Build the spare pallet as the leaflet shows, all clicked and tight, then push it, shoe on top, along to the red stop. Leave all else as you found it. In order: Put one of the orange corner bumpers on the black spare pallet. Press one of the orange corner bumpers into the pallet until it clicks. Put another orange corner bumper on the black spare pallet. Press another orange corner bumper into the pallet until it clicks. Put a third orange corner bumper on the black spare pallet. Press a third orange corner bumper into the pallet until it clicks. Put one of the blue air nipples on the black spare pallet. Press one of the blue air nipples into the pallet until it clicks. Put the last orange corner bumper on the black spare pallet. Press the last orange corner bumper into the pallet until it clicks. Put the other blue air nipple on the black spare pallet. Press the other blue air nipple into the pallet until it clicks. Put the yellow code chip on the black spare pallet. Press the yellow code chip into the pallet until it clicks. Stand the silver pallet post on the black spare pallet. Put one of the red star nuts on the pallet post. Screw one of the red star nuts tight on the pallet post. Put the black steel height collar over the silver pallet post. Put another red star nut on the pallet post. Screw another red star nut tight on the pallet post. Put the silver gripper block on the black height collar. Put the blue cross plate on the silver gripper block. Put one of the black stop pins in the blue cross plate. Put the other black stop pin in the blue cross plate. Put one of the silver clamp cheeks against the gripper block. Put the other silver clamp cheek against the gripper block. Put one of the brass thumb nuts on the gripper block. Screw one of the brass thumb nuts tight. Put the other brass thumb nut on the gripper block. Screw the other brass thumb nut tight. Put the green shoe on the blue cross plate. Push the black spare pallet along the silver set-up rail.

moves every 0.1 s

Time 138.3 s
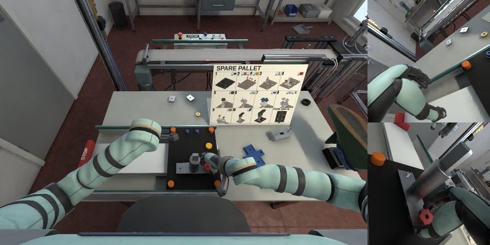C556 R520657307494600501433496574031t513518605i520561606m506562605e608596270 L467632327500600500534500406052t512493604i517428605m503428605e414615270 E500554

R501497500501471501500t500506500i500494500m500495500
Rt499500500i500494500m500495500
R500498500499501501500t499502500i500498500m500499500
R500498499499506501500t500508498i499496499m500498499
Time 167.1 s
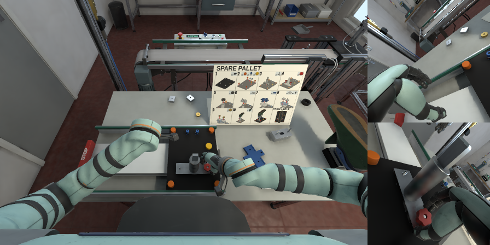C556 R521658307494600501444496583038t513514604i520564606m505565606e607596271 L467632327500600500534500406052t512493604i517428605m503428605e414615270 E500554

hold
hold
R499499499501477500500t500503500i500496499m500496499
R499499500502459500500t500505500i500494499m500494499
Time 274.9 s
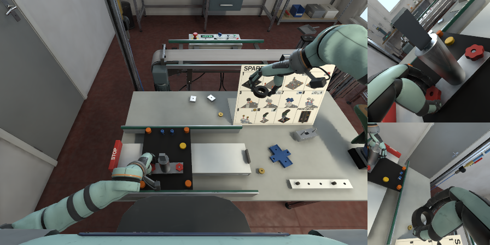C556 R560594348500600500414500550038t513513604i518563605m503564605e622558279 L466657307506600501484502401024t513479604i520443605m505442605e393610249 E500554

L500498499503554500500t500487497e455443552
L500498498503554500500
L499498499501540499500t500493499i499503500m500504499
L499498500500517498500t501500500i500500501m500501500
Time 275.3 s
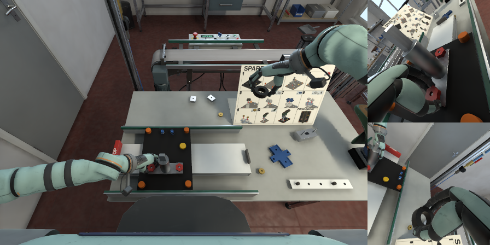C556 R560594348500600500414500550038t513513604i518563605m503564605e622558278 L465657306506600501422505438025t513479604i520442605m505442606e379588269 E500554

Lt501501500i500499500m500499500
L499498499500499500500t500502500i500499500
L500499498499487500500t500502500i500498499m500498499
L501499499497466500500t500503500i500497499m500498499
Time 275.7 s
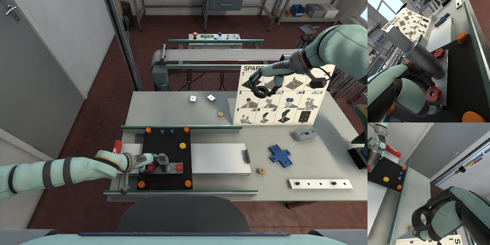C556 R560594348500600500414500550038t513513604i518563605m503564605e622558278 L465657307506600500425505434029t513481604i520441605m505440606e379590268 E500554

L500499499497452500500m500496500
L499498499498447500500m500497500e538554451
L500498499498445500500t500502500i500498500
L500499500498445501500i500498501m500499500
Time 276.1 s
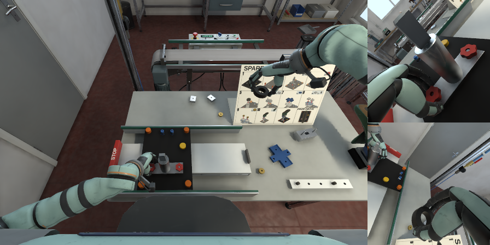C556 R560594348500600500414500550038t513513604i518563605m503564605e622558279 L465657307508600499493500400034t513484604i521438605m505437605e395612247 E500554

L499499499498458501500e561533466
L499498498499480501500
hold
L498499499501499501500t499501500
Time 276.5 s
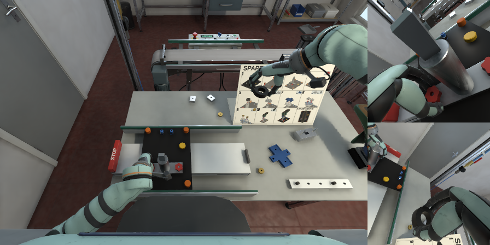C556 R560594348500600500414500550038t513513604i518563605m503564605e621558279 L465657307507600500530497405036t513485604i521436606m505436605e410621238 E500554

hold
hold
L501499499499477500500t500495500i499506500m500505500
L501499499497458500500e571516479
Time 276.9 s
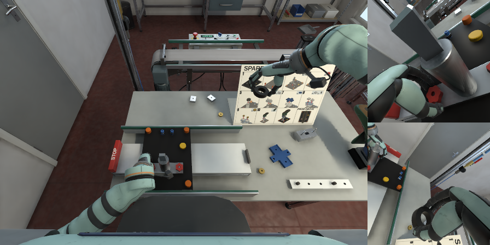C556 R560594348500600500414500550038t513513604i518563605m503564605e622558279 L465657307507600500536498407037t512485604i521436606m505436605e418623235 E500554

L501499498498471501500i500506500m500505500
L500499499500492501500t500496501i500506500m500505500
L499499500500501500500i500501500m500501500
L498499499501506500500t500499500
